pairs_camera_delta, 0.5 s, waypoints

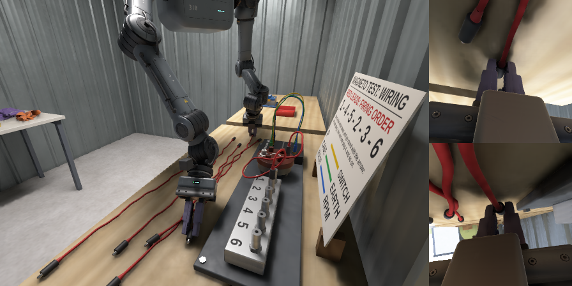R -55 204 471, -12 88 -45, 99 5 -16, 14. L 206 -52 1078, 15 65 74, -96 -10 27, 13. Base. Camera 396, -2 -92 -39

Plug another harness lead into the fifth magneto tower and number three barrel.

R: position x=-3 y=-46 z=-15 rotation rx=+9.9 ry=+7.1 rz=-12.3 grip=-14 | L: position x=-58 y=-48 z=-53 rotation rx=-15.1 ry=-6.0 rz=-1.7 grip=-13
